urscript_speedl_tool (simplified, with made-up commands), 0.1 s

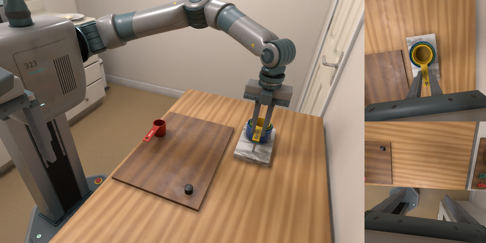R -278 312 269, 0 100 0, -48 0 -87, 128. L 256 479 630, 0 100 0, 92 0 -40, 21. Camera 568, 1 58 82, 100 -1 0

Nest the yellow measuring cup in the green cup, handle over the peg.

right: speedl(in_tool([0.000, 0.000, 0.000, 0.00, 0.00, 0.00]), a=5)
right: rq_move(0)
left: speedl(in_tool([0.000, 0.000, 0.000, 0.00, 0.00, 0.00]), a=5)
left: rq_move(188)
